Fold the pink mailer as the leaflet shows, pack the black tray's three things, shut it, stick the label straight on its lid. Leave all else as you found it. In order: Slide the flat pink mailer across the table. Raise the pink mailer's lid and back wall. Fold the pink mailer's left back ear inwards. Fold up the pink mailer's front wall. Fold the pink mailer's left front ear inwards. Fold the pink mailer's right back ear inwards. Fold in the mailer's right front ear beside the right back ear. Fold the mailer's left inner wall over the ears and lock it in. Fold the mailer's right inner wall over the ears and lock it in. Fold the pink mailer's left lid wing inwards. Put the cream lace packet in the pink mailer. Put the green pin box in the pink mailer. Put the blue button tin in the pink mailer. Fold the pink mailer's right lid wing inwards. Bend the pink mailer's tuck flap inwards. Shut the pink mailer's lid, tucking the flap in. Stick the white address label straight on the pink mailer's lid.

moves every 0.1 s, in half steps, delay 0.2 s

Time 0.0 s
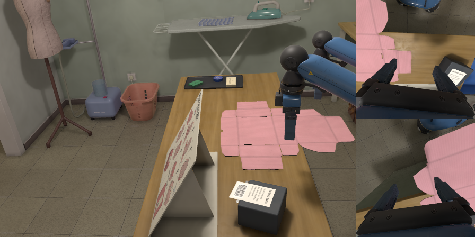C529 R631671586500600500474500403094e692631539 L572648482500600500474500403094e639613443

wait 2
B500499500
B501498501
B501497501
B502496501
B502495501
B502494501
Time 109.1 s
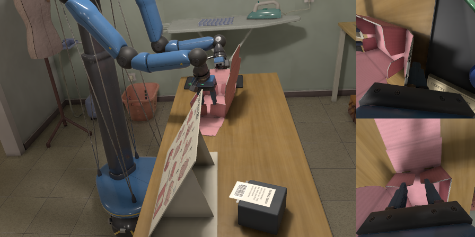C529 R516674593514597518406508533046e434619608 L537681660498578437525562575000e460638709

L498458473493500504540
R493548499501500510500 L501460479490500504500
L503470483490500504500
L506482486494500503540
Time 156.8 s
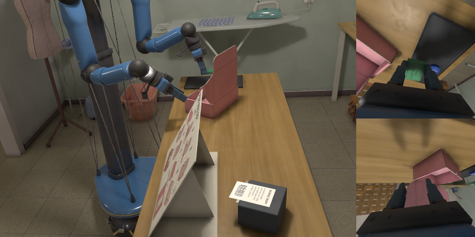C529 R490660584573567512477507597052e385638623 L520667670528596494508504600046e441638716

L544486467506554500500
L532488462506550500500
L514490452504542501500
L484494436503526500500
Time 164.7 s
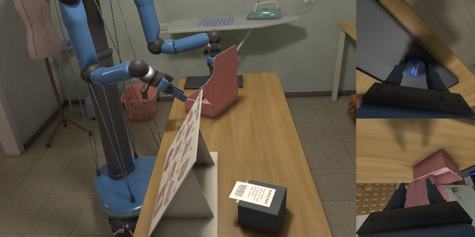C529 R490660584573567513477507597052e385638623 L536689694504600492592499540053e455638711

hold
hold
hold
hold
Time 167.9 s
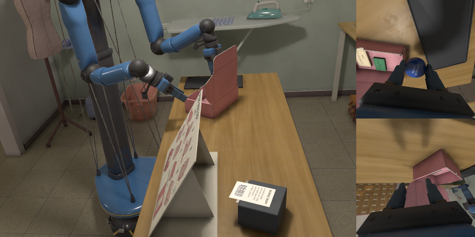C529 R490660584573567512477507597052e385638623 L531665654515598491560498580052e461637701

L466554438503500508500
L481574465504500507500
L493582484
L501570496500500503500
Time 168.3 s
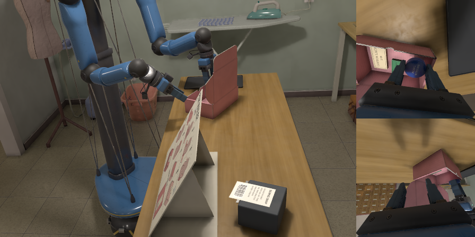C529 R490660584573567512477507597052e385638623 L522674637510599494559499581052e462636696

L504550499
L506528497
L503514497499500499509
L501506499
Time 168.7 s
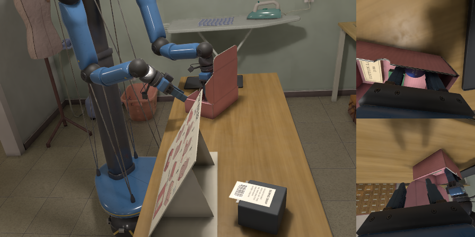C529 R490660584573567512477507597052e385638623 L522688636508600495559499581052e462636696

hold
hold
hold
hold
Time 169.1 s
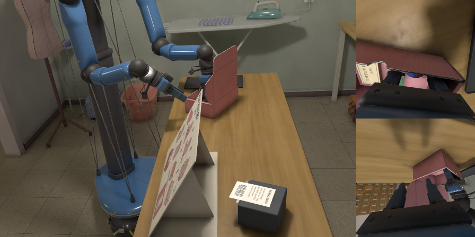C529 R490660584573567513477507597052e385638623 L522690636508600495558500581061e462636696

R511500489500496497500 L499482501
R525502477499490496500 L496460504
R545504460497484492500 L493434507499502499500
R562506446496478487500 L493416510499504499529
R570508437494476486500 L496420513497514497500
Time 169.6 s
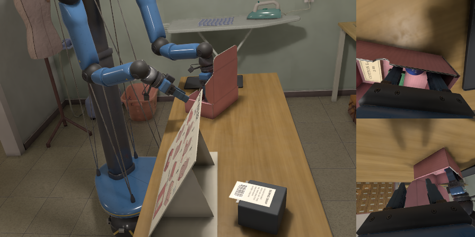C529 R494660580574566516472509596052e391637618 L522684636508599494559500581061e461636697

R572508433494474486500 L500436514493526496500
R570506434496474484500 L506458514493540496500
R565504440494476486500 L510476513493550496500
R549504456496482490500 L513486513491554494500
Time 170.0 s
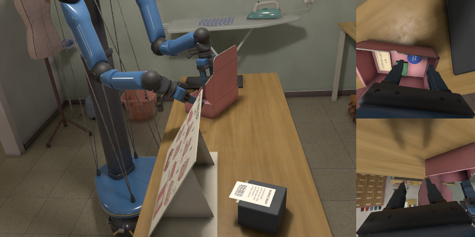C529 R510662566576558529455516588052e408630601 L521668639510599489570501571071e461636698

R531502471497490494500 L514488511491556494500
R513500487497496497500 L514490511493556496500
R503500497 L517492511493556496500
L518498510491556497500
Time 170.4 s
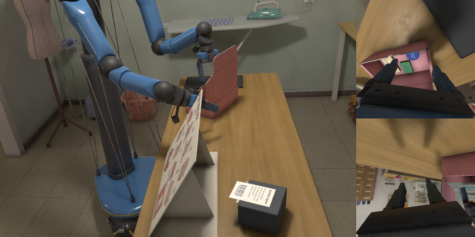C529 R520663558576553536446521582052e417622591 L524664642507598479593501536090e462636700

L524504507492558500500
L528510505492558500500
L531514505490556501500
L530514507490556501500
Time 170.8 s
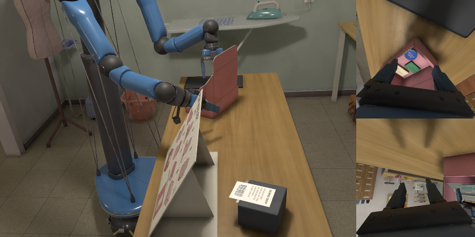C529 R519663558576553536446522582052e417622591 L529665644497596472600501493090e467635699

R500498500 L527514507492554500500
L521516507493546501500
L516520504494536500500
L508524500497522500500
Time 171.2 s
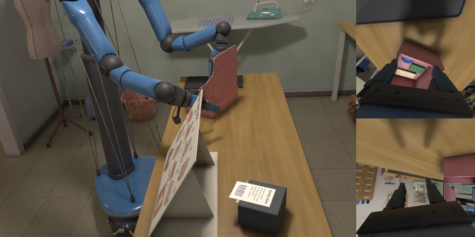C529 R520663558576553536446522582052e417622591 L535668645485594469590500457090e474633698

L501524499500510500500
L497522500
L494520500
L493524501
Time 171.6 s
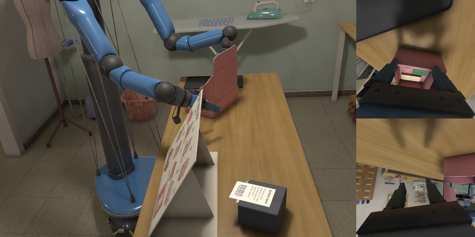C529 R520663558576553536446522582052e417621591 L537673645478593470581500441090e478631697

L493528501
hold
L494528503
hold
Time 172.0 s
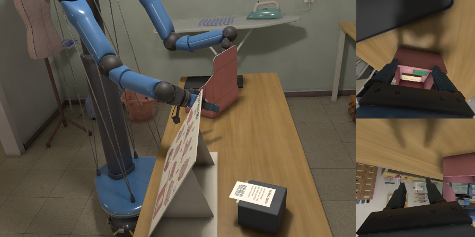C529 R519663558577553536446522582052e417621591 L537673645478593469581500441089e479631697

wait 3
R507502499
hold
R506502500
hold
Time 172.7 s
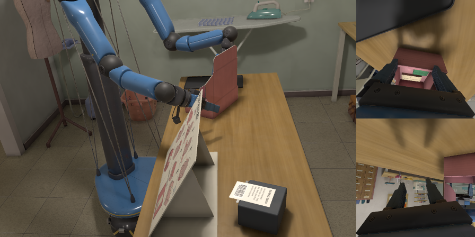C529 R520663558577553536446522582052e418621591 L537673645478593469581500441089e479631697

hold
R511502511
R517502525
R513502541501498501500 L494530503
R505500549504492504500
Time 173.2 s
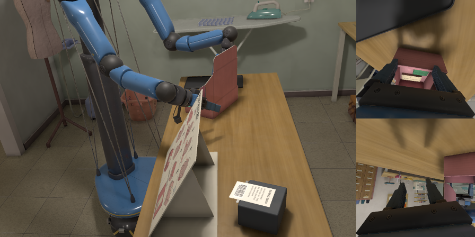C529 R521663560577553536446522582052e418622592 L537673645478593469581500441089e479631697

R489504554507484510500 L492532503
R479506555510476513500
R486506557511474514500
R500504562510476513500
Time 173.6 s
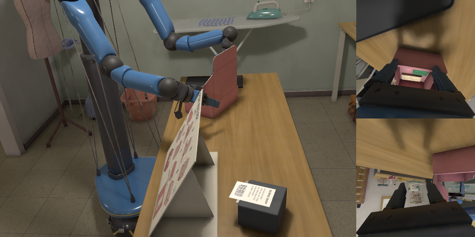C529 R518663572569556547437514576052e417623595 L537673645478593469581500441089e479631697

R515506568507484510500
R529506565506492506500
R541504549503496503500
R545502531501498501460
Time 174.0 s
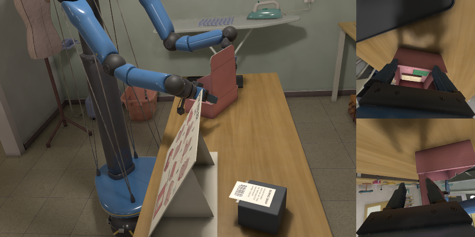C529 R519664585558557558427506568052e421622597 L536673645478593469581500441089e479631697

R540502517500500500460
R528504508500502500460
R513504504500502500468
R506502503
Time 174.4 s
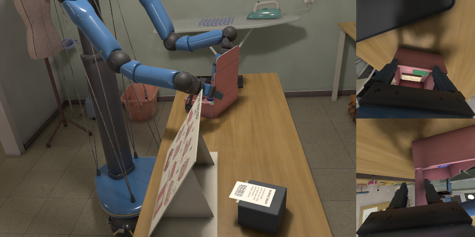C529 R526664590557557559426505567029e426619598 L536673645478593469581500441089e479631697

R501504504
R503504506
R503506506
R503506506
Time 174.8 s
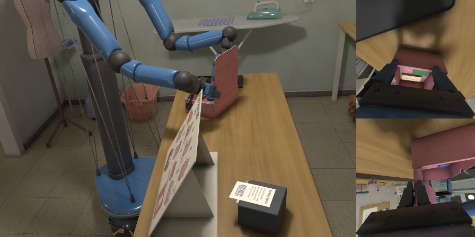C529 R525664591557557559426505567013e426620598 L536673645478593469581500442089e478631697

R503506506
R506506506501502499539 L494532500
hold
hold
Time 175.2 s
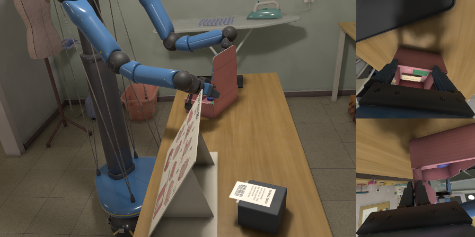C529 R525664591557557559426505567013e425621599 L536673645478593469581500442089e478631697

hold
hold
hold
hold
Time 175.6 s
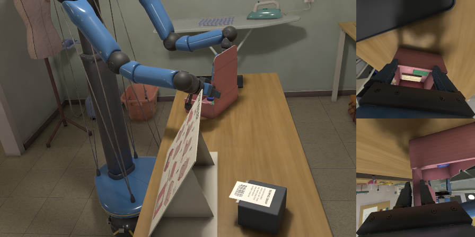C529 R525664592558557559426506567038e425621599 L536673645478593469581500442089e478631697

hold
hold
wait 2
R499502496
R493502490
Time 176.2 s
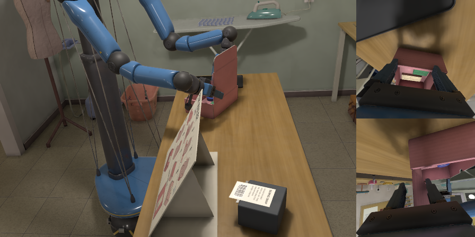C529 R525664592558557559426505568052e424621599 L536673645478593469581500442089e478631697

R481500479
R470496468499500501500
R460486461497500503500
R457472461492502503500
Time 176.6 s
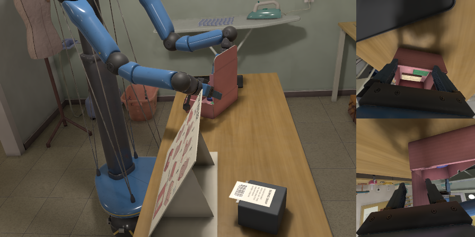C529 R521664589558557558427506568052e421623599 L536673645478592469581500442089e478631697

R463450472480504506500
R473430487470506507500
R486416500463506509500
R494410509460506512500
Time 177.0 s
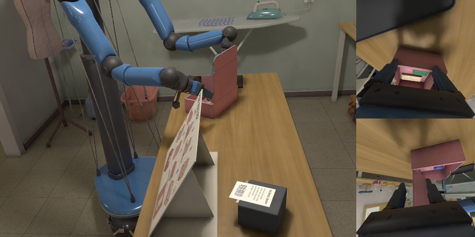C529 R512655582558565550428511569052e415627601 L536673645478593469581500441089e479631697

R507412521458508512500
R521416532458508512500
R536422544459506510500
R546428551459506510500
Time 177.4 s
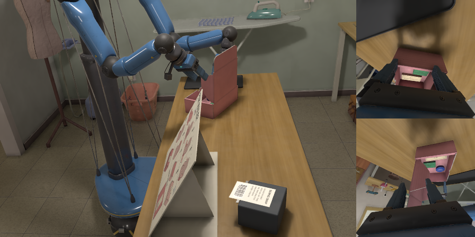C529 R510635585555580524431528567052e419626606 L536673645478593469581500441089e479631697

R553444555459508510500
R560462556459508510500
R565484556462508510500
R565500553465506510500
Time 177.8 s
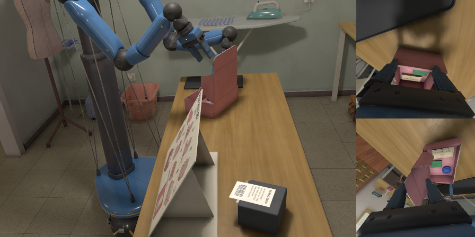C529 R519621597549587494432543559052e433620617 L536673645478593469581500441089e479631697

R554506539472504506500
R537506525482504504500
R520506511492502503500
hold
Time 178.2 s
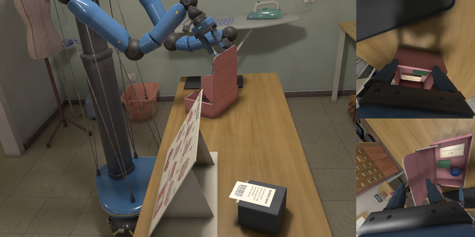C529 R531619608544585471431552551052e441614627 L536673645478592469581500441089e479631697

hold
hold
R506502497
R507502496
